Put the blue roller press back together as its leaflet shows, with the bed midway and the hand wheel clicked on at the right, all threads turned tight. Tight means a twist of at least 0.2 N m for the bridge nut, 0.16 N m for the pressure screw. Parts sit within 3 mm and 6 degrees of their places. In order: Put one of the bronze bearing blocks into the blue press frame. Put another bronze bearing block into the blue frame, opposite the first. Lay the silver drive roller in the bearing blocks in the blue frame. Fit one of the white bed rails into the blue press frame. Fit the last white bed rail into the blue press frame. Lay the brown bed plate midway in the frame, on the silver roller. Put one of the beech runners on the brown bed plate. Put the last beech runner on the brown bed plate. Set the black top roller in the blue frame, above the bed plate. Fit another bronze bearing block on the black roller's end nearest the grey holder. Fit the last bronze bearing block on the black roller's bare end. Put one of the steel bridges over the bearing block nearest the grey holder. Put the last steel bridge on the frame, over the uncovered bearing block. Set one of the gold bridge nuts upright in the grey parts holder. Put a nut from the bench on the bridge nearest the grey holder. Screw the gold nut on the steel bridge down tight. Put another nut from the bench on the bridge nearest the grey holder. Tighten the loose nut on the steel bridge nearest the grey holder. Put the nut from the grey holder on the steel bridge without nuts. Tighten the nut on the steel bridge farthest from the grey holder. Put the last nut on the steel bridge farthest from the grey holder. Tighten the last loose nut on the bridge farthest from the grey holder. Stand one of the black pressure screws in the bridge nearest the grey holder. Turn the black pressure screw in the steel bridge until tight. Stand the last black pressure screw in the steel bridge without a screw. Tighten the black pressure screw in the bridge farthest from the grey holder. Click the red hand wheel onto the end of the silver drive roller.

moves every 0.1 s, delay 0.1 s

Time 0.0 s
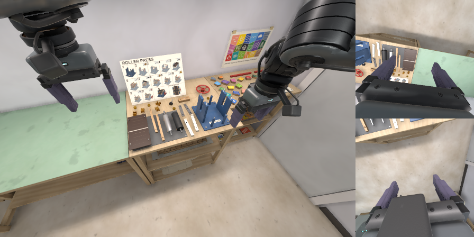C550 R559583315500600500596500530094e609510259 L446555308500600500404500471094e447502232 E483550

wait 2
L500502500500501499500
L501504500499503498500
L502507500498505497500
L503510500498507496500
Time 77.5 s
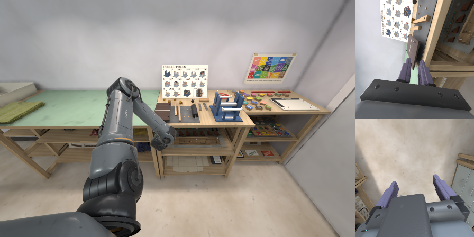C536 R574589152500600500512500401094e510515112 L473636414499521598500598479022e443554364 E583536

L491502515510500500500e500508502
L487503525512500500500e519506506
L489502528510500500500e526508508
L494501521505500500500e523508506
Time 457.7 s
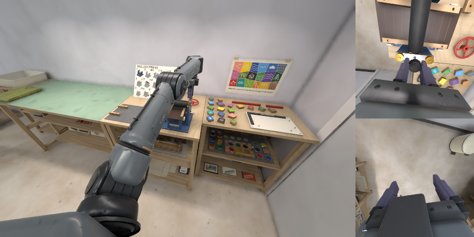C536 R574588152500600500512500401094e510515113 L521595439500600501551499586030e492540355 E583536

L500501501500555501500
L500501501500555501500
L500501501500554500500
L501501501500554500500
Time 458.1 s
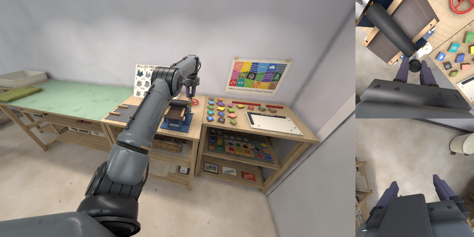C536 R574588152500600500512500401094e510515113 L521595439500600500595500530030e490538354 E583536

L501501501500554500500
L501501501501555500500
L501501501501555500500
L501500501500554500500
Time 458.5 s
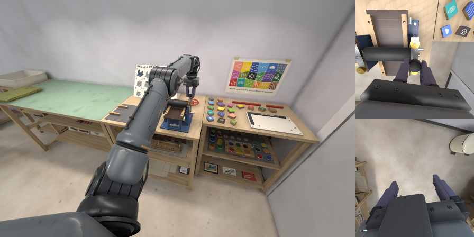C536 R574588152500600500512500401094e510515113 L521595439500600500586500449030e488538356 E583536

L501500501500554500500
L501500501501555500500
L501500501501555500500
L502500501501555500500
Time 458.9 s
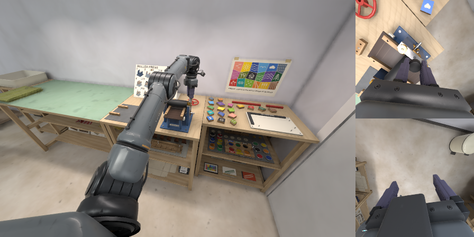C536 R574588152500600500512500401094e510515113 L521595439500600500520500402030e486544359 E583536

L502500501501554500500
L501500500501554500500
L501500500500555500500
L501500500500555500500e500507502
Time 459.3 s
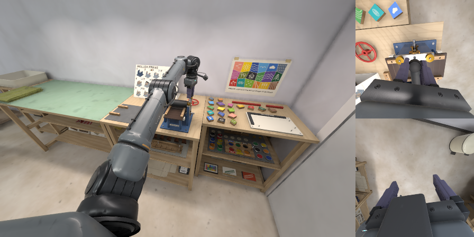C536 R574588152500600500512500401094e510515113 L521595439500600500441500419030e485552362 E583536

L501500500500554500500
L501500500500554500500e500500500
L501500500500555500500e500496499
L501500500500554500510
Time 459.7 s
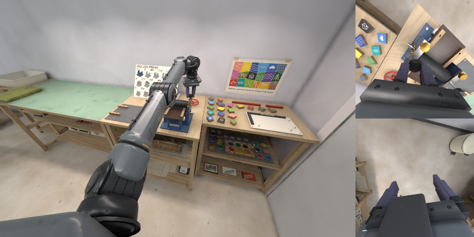C536 R574588152500600500512500401094e510515113 L521595440500600501400500490030e485554363 E583536

L501500500500554500500
L501500500500551500500e501500500
L500500500500531500500
L500500500500510500500
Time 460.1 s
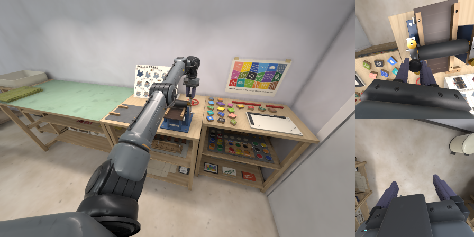C536 R574589152500600500512500401094e510515113 L521595440500600500425500566030e485555363 E583536

hold
hold
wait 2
L500499500500477500500
L500499500500454500500
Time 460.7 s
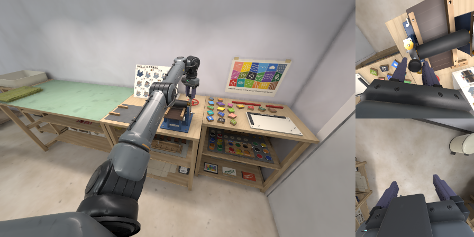C536 R574588152500600500512500401094e510515113 L521595440500600500431500572040e485554363 E583536

L501500500500446500500
L500501500500445500500
L500500500500446500500e502481492
L500499500500446499500
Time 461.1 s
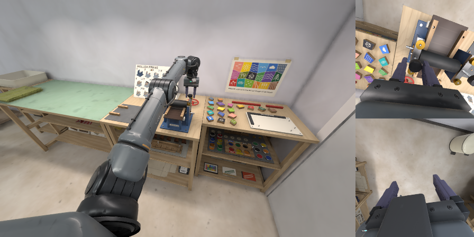C536 R574588152500600500512500401094e510515113 L522595439500600500400500504040e485550361 E583536

L500499500500445500500
L500500500500445500500
L500500500501446500500
L500500500501446500500
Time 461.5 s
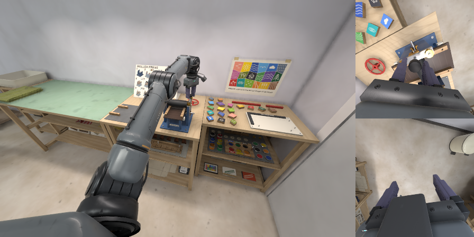C536 R574588152500600500512500401094e510515113 L522595439500600500431500428040e487542357 E583536

L500500500500446500500
L500500500500446500500
L501500500500447500500
L501500500500447500500
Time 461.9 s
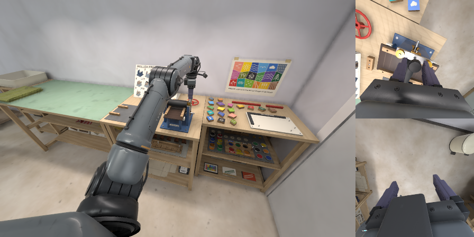C536 R574588152500600500512500401094e510515113 L521595439500600500507500400040e489538355 E583536

L500500500500446500500
L500500500500446500500
L500500500500446500500e510511501
L500500500500446500500
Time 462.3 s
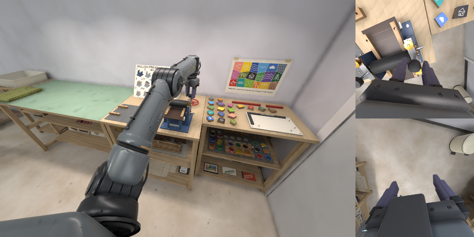C536 R574588152500600500512500401094e510515113 L522595439500600500579500438040e491539355 E583536

L500500500500446501500
L500500500500446501500
L500500500500446500500
L500500500500446500500e504510502
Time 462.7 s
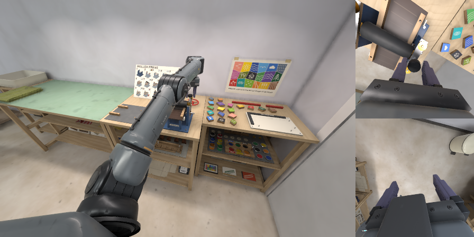C536 R574588152500600500512500401094e510515113 L522595439500600500599500517040e496546356 E583536

L499501500500446500500e501503501
L500500500500446500500e500500500
L500500500500446500500e500500500
L500500500500446500482e500500500
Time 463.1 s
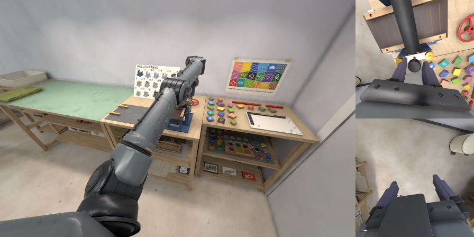C536 R574588152500600500512500401094e510515113 L522595440500600501553500585040e497549356 E583536

L500500500500446500500e500500500
L500500500500449500500e500501500
L500501500500469499500
L500502500500493499500
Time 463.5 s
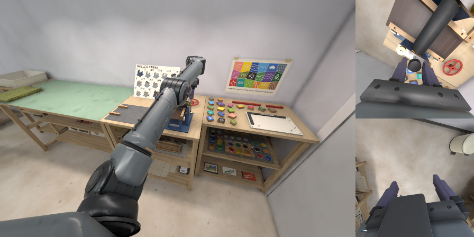C536 R574588152500600500512500401094e510515113 L522595439500600500476499597034e497549356 E583536

L500502500500522500500
L500502500500545501500
L500502500500554501500
L500502500500555500500
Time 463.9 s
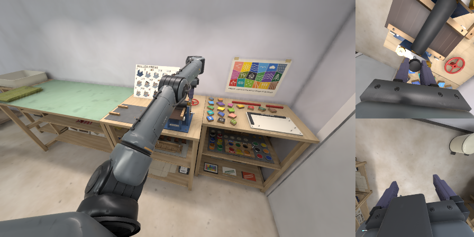C536 R574588152500600500512500401094e510515113 L522595439500600500501500600030e495545356 E583536

L500502501500555500500
L500502501500556500500
L500502501500556500500
L500502501500555500500
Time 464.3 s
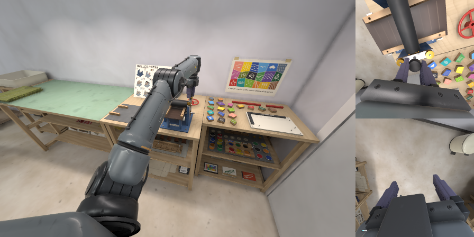C536 R574588152500600500512500401094e510515113 L522595439500600500574500567030e491539354 E583536

L500501501500555500500
L500501502500556500500
L501501502501556500500
L501501502501556500500
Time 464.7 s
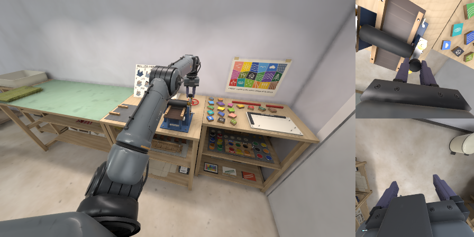C536 R574588152500600500512500401094e510515113 L521595439500600499599500490030e489538355 E583536

L501501502501556500500
L501501502501555500500
L502501501501555500500e497510506
L502501501501556500500
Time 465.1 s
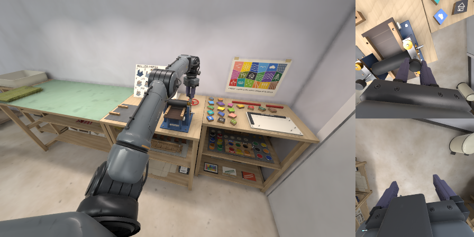C536 R574588152500600500512500401094e510515113 L521595439500600499559500419030e487542357 E583536

L502501501501556500500
L502501501501556499500
L502501501500556499500
L502501500500556500500
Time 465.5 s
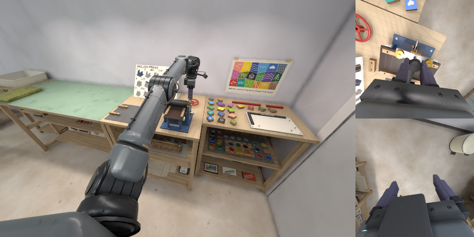C536 R574588152500600500512500401094e510515113 L521595439500600500480500402030e485548361 E583536

L502501500500556500500
L502501500500556499500e500506502
L502501499500555499500
L502501499500555500500e499501500
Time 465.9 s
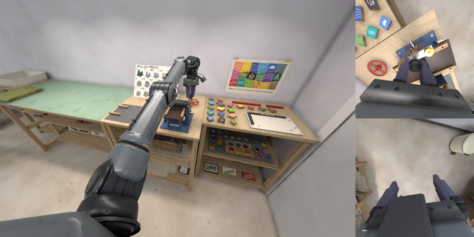C536 R574588152500600500512500401094e510515113 L521595440500600500413500450030e485554363 E583536

L501500499500556500500e499497499
L501500499500556500510
L501500499500556500509
L501500499499552500500e502503501
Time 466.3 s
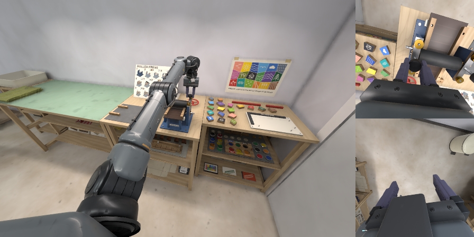C536 R574588152500600500512500401094e510515113 L521595440500600501405500530030e485554363 E583536

L500500499500532501500
L500500500500511500500
hold
L500500500
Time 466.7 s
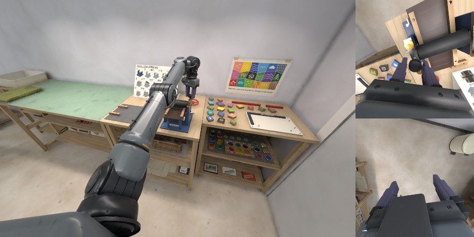C536 R574588152500600500512500401094e510515113 L521596440500600501431500572039e485555363 E583536

hold
hold
L500500500500477500500
L500500500500454500500
L500500500500446500500e501487496
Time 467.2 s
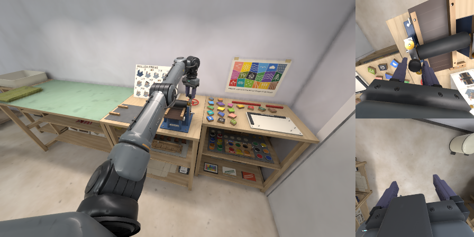C536 R574588152500600500512500401094e510515113 L521596440500600500421500562039e485555363 E583536

L501500500500446500500
L500500500500446500500
L500499500500446500500
L500499500500445500500
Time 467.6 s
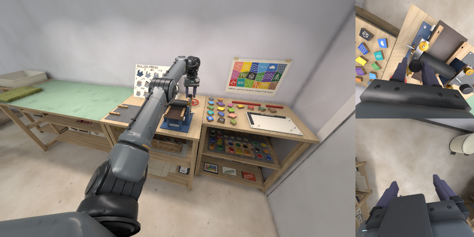C536 R574588152500600500512500401094e510515113 L522596439500600500401500484039e485549361 E583536

L500500500501445500500
L500500500501446500500
L500500500500446499500
L500500500500446500500
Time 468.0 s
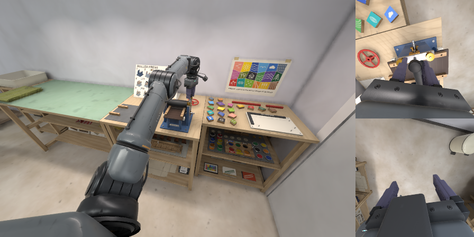C536 R574588152500600500512500401094e510515113 L522596439500600500456500410039e487540357 E583536

L500499500500447500500
L500500500501446500500
L500500500501446500500
L501500500500446500500
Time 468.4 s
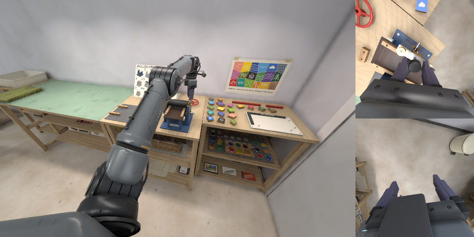C536 R574588152500600500512500401094e510515113 L521596439500600500527500404039e489538355 E583536

L500500500500446500500
L500500500500446500500
L500500500500446500500e511513502
L500500500500446500500
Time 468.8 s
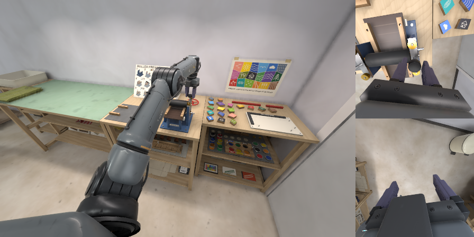C536 R574588152500600500512500401094e510515113 L521596439500600500594500465039e493541355 E583536

L500501500500446500500
L500501500500446500500
L500500500500447500500
L500500500500446500500e505512503
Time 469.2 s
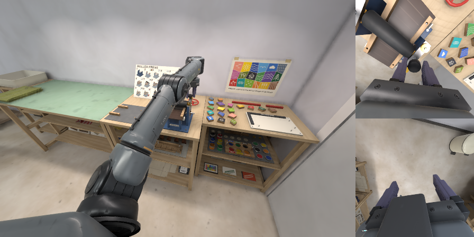C536 R574588152500600500512500401094e510515113 L522596439500600501593499537039e496546356 E583536

L500500500499446500500e501505501
L500500500499446500500e500501500
L499500500500446500461e500500500
L500500500500446500500e500500500
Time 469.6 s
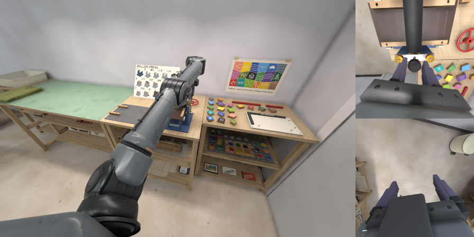C536 R574588152500600500512500401094e510515113 L522596439500600500535500594039e497549357 E583536

L500500500500449500500e500500500
L500501500500469500500
L500502500500493500500
L500502500500519500500
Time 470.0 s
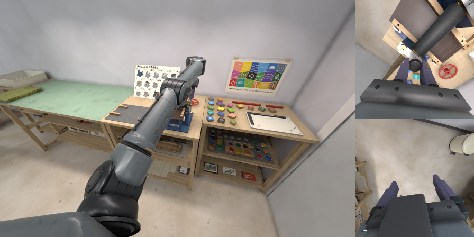C536 R574588152500600500512500401094e510515113 L522596439500600500469500595030e497549357 E583536

L500502500500540500500
L500502500500549500500
L500502500500550500500
L500502501500550500500
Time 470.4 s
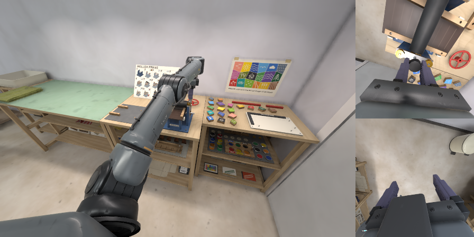C536 R574588152500600500512500401094e510515113 L522596439500600500516500599030e495544355 E583536

L500502501500550500500
L500502501500550500500
L500502501500550500500
L500502501500550500500
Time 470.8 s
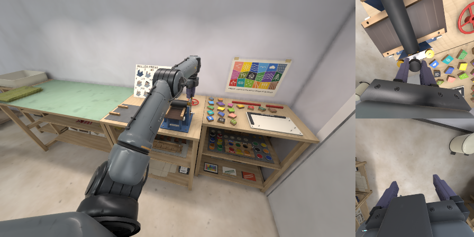C536 R574588152500600500512500401094e510515113 L522596439500600500579500562030e491539354 E583536

L500502501501550500500
L500502502501550500500
L501502502501550500500
L501502502501550501500
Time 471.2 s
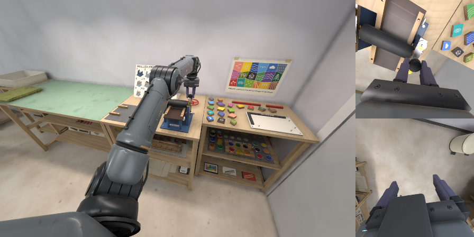C536 R574588152500600500512500401094e510515113 L521596439500600500600500492030e489537355 E583536

L501501502501551500500
L501501502501551500500
L501501500500552500500
L500502499500552500500
